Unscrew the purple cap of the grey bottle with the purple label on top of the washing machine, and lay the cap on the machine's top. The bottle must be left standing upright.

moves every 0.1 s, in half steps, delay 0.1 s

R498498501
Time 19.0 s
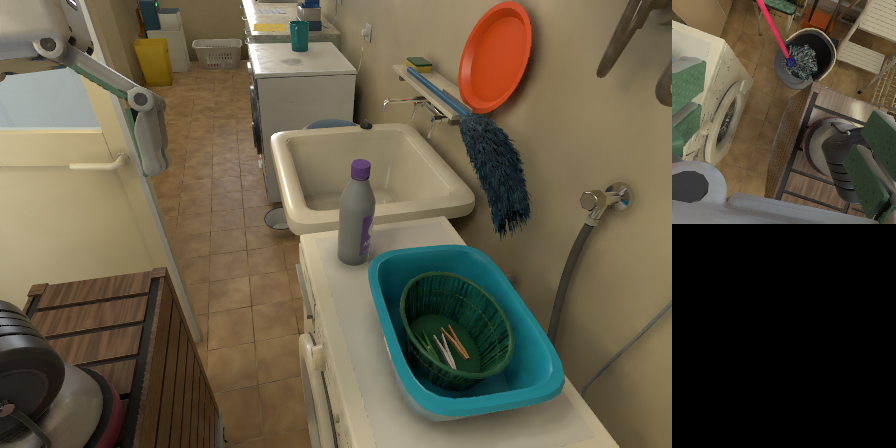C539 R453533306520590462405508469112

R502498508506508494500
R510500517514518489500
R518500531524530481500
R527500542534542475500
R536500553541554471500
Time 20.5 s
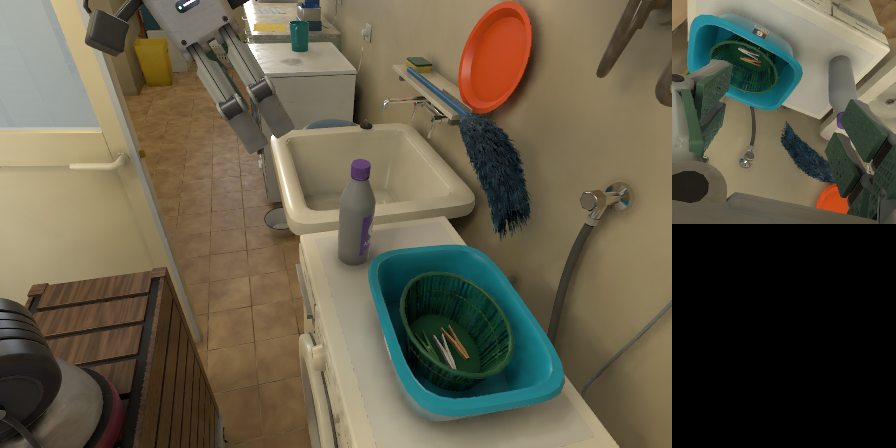C539 R481534347541590516470497595082

R547510584550572514484
R547514586548572518500
R544518586544574523484
R540524588540576528500
R539530589536576532484
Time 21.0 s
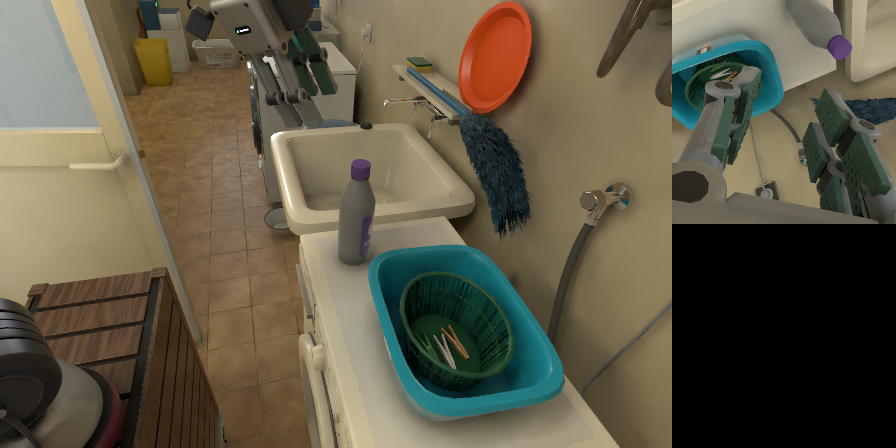C539 R493538369539588526537459583044

R536538588529576534500
R535544586524578537495
R531550584517578536500
R529554583511578538500
R524558579504578537500
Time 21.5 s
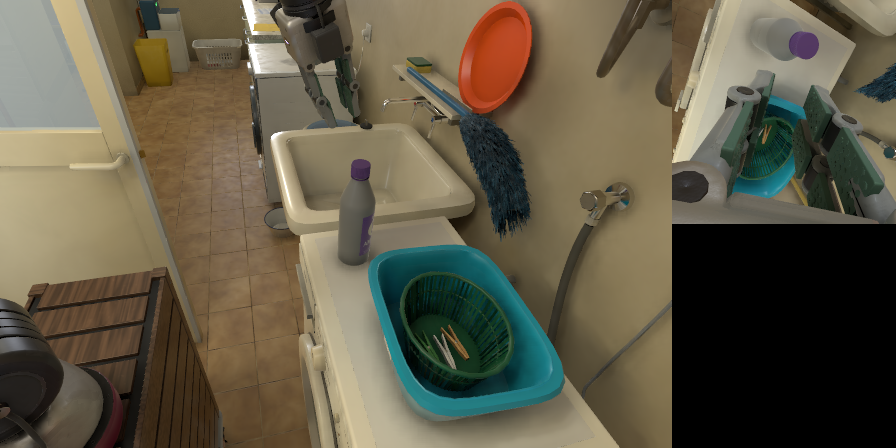C539 R502550391526594521591468528027

R521562574496580540500
R515558561490572534500
R508550549487560529500
R503536533489544521500
R501526521490532515500
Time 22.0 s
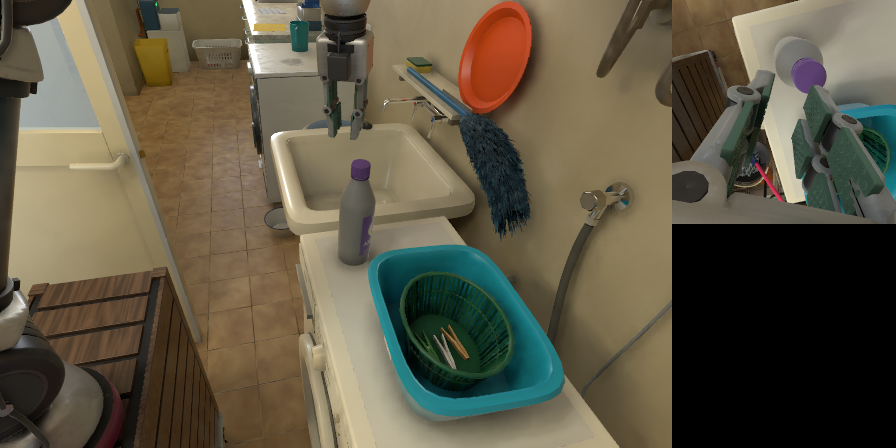C539 R507565408505600504595497469027

R499512510493518509500
hold
R499498498
hold
hold
hold
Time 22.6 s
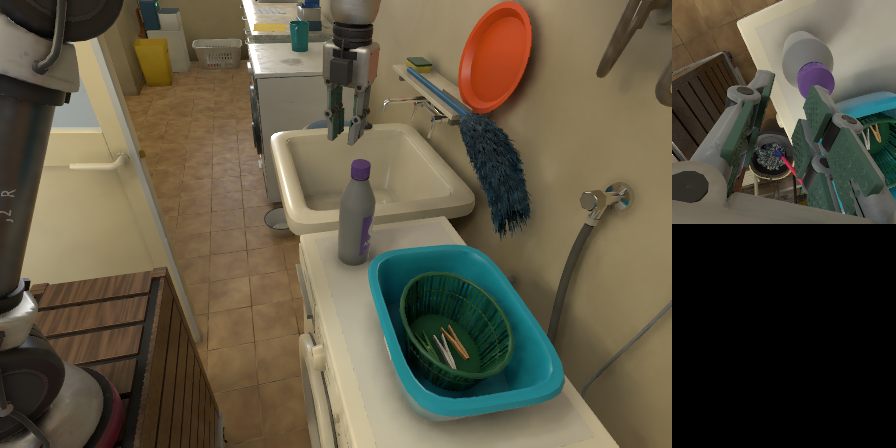C539 R507568410500600500591500458027

hold
R496494498
hold
R496494498
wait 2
R517504497500502500500
R534514494500504500500
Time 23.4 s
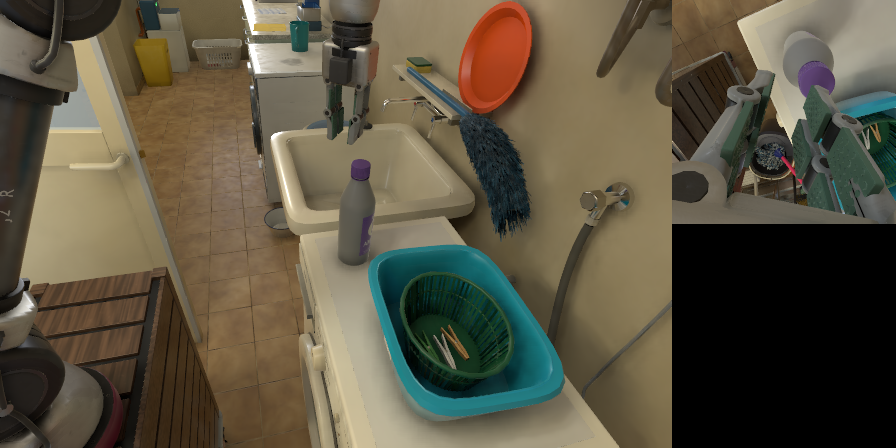C539 R507567410500600500591500458027

R540534493500504500500
R532548495500504500500
R519552496500504500500
R506546499
R499532498501502497500
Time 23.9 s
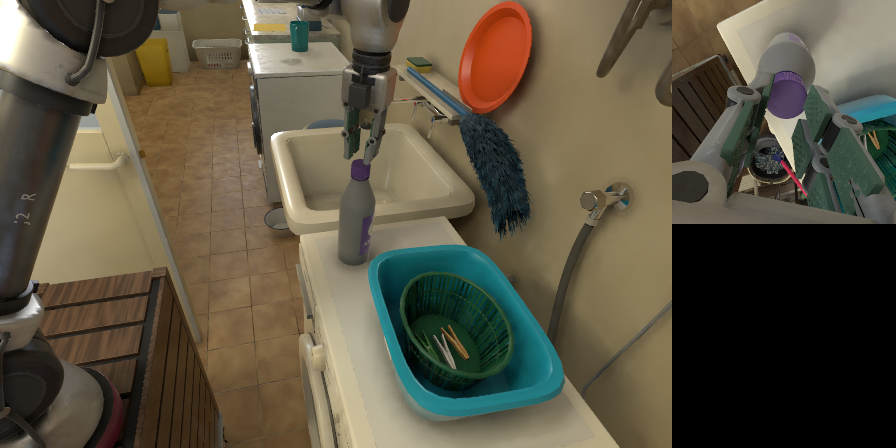C539 R515578409499600500589501455027

R499522498
R497512499500502500500
hold
hold
R497522499
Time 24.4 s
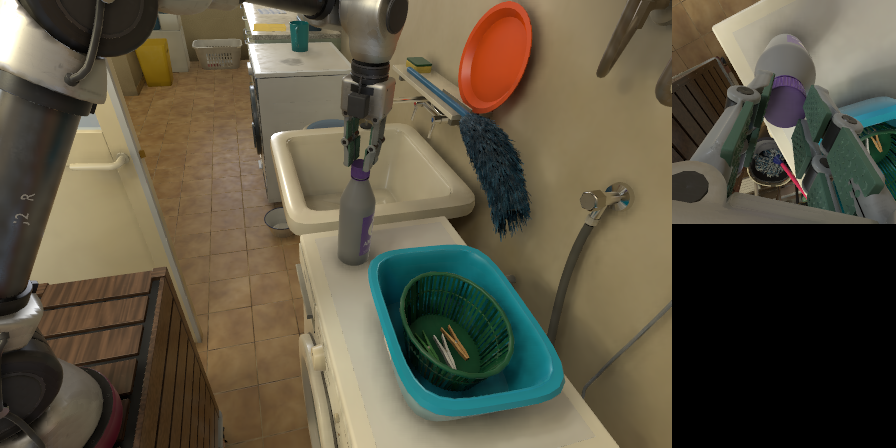C539 R515581409500600500589500454027

R497534499
R497542499
R497548499498500501500
R497548499498492501497
R497548499498480501508
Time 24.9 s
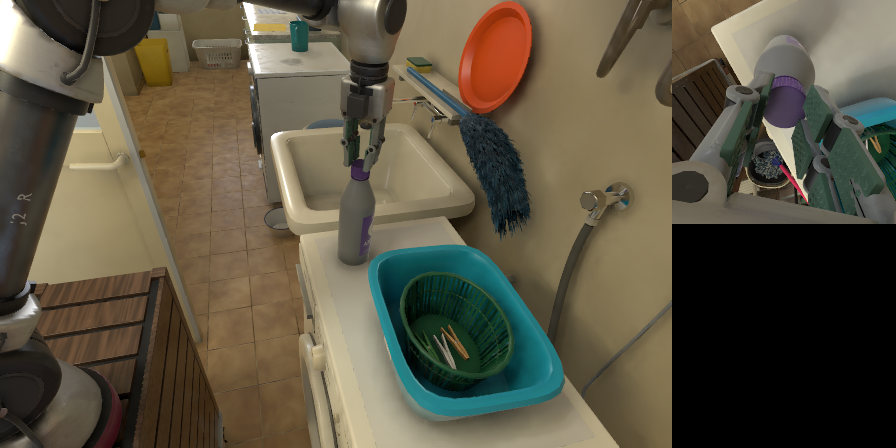C539 R515581409501600501589500455028

R497548499499464503500
R497550499498448504500
R499550498497432502490
R497550499497422502490
R497550499499424503497
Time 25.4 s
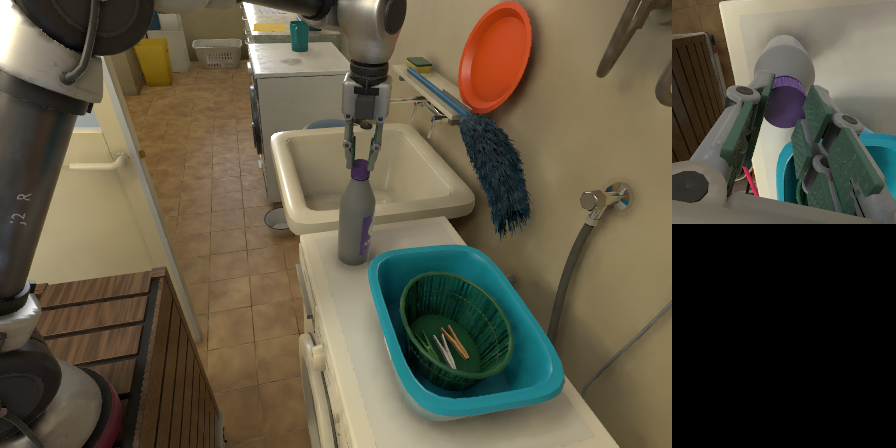C539 R515581409501600501600499492027

R497546499499432503500
R497528499497444502500
R498510501497448502500
R497498499500498500510
hold
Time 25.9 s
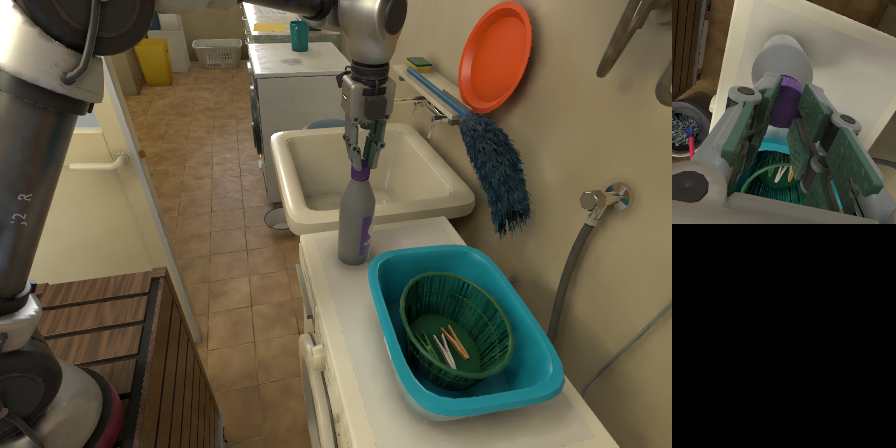C539 R516581409501600501596498527025

hold
hold
hold
R495502499499496503500
R495504499498488504500
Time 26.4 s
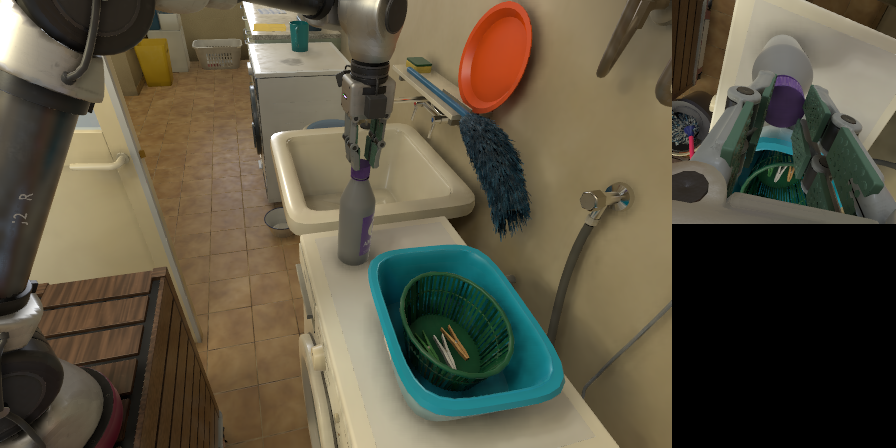C539 R515580409501600501596499528026

R496504498498472504500
R496504498498452501500
R496504498501424502500
R495504499501402502500
R496506498499390503500
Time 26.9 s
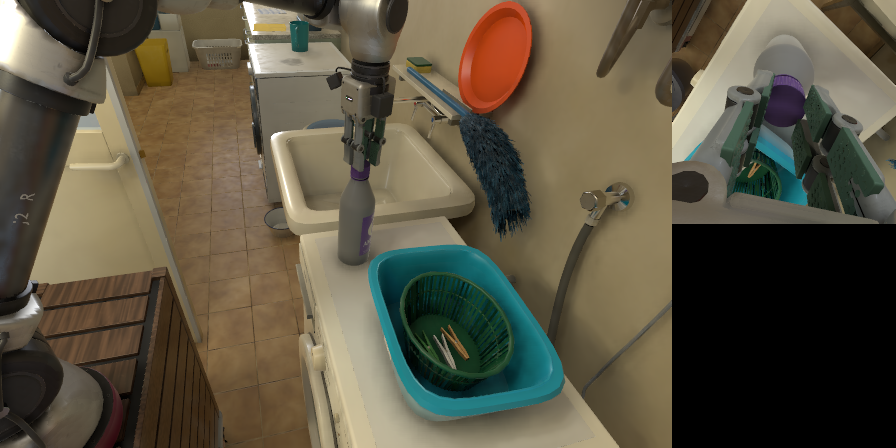C539 R515580409500600501576500565027

R496506498498388501500
R496506498499388503500
R496506498499388503500
R496506498498388501500
R496506498498388501500
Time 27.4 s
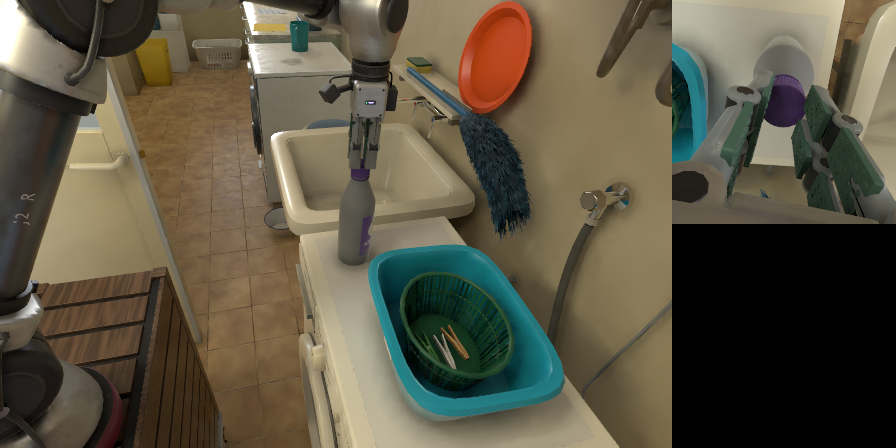C539 R515580409500600500487500599027

R496506498499388503500
R496506498499388503500
R498506497500388500500
R498508497500388500500
R498508497500388500500
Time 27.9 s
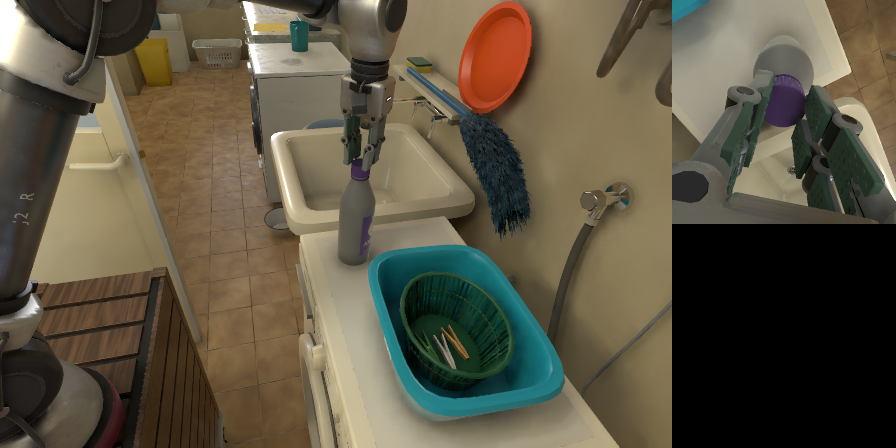C539 R515580409501600500410501544027

R498508497498388501500
R499508498498388501500
R499508498498388501500
R499508498501388502500
R497508499501388502500
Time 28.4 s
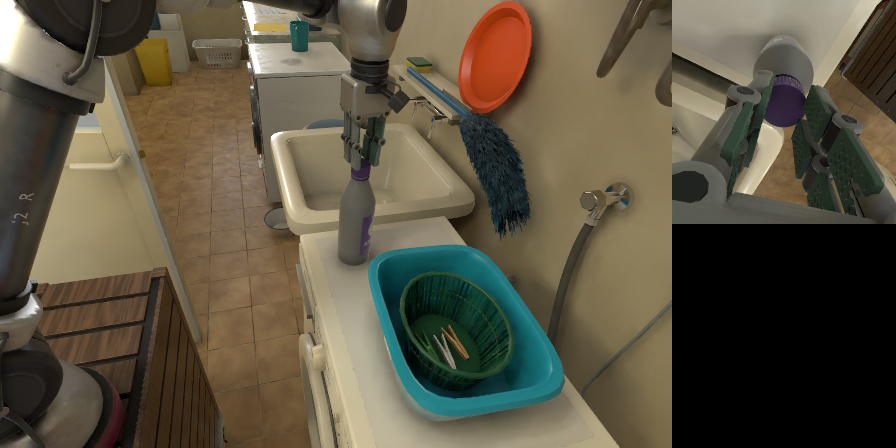C539 R515580409501600500414501449027

R499508498500388500500
R497510499500390500500
R497510499500408500500
R497510499501434502500
R497510499501464502500
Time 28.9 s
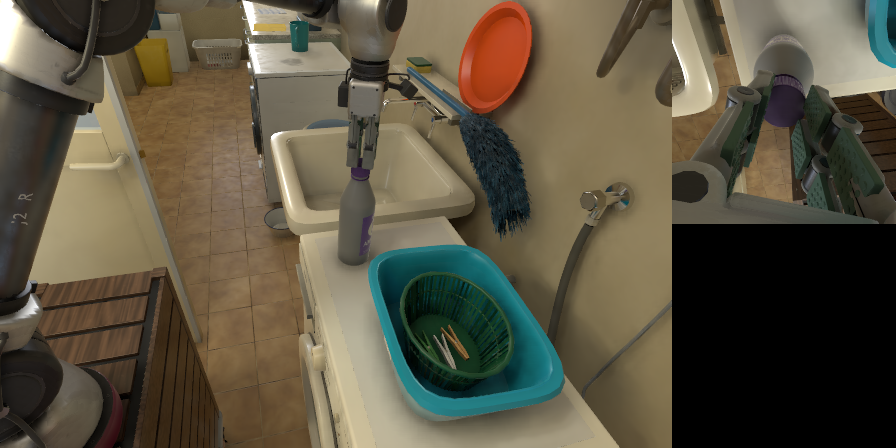C539 R515580409501600501485501401027

R497510499498486501500
hold
hold
R497502499
R497496499500500500523
R497494499
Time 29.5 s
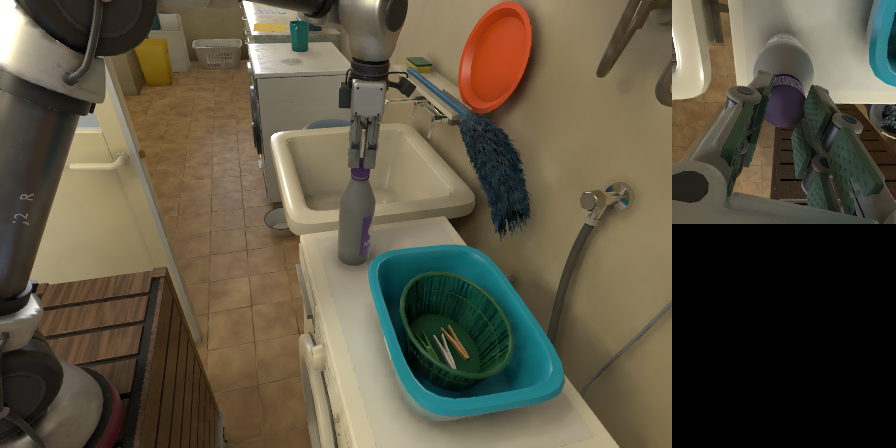C539 R515580409500600500496500400027

hold
hold
hold
hold
R499498498
R499512498
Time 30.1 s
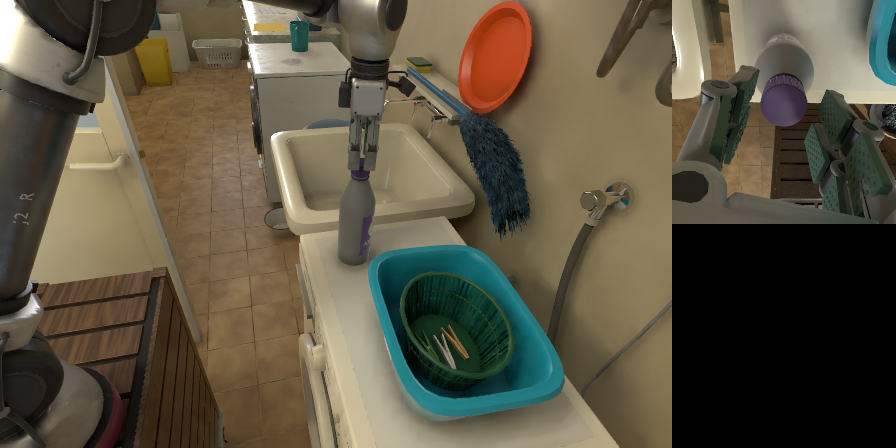C539 R515580409500600500496500400050

R499526498
R497528499
R497520499
hold
R498500497
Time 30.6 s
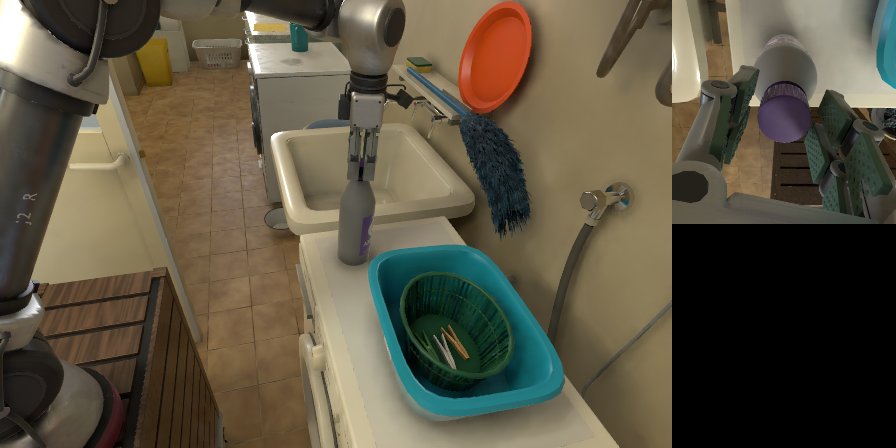C539 R515586409500600500496500400050

hold
R499498498500500500460
R497496499500500500460
R497496499500500500460
R497496499500500500460
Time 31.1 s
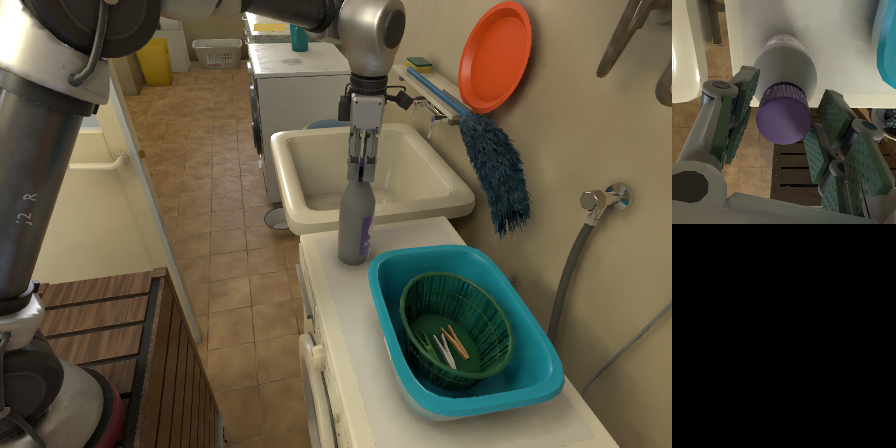C539 R515586409500600500496500400042

R499498498500500500464
hold
R499490498
R499478498
R499464498
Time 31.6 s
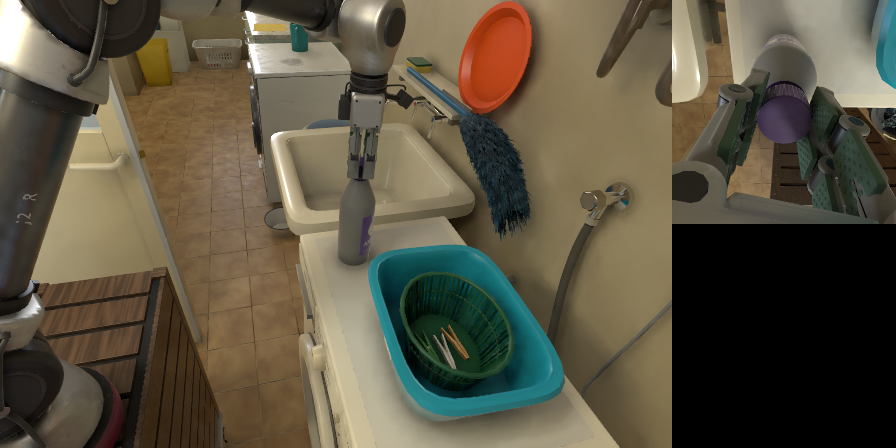C539 R515585409500600500496500400035

R497458499
R497464499
hold
hold
hold
